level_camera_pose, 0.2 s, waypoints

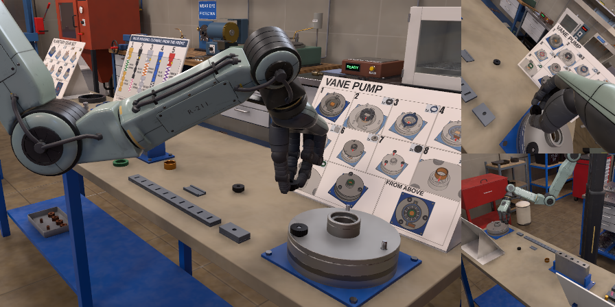R 110 300 764, 0 100 0, 55 0 83, 21, tips 19 33 149, 31 73 150, 8 74 150, -14 52 68. Base. Camera 430, 0 31 95, 100 0 0
R527575441500600500555500583021t500500500i500500500m500500500r500500500 B500500500

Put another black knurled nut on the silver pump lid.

R537575432500600500556500583007t501510498i499493498m500497499
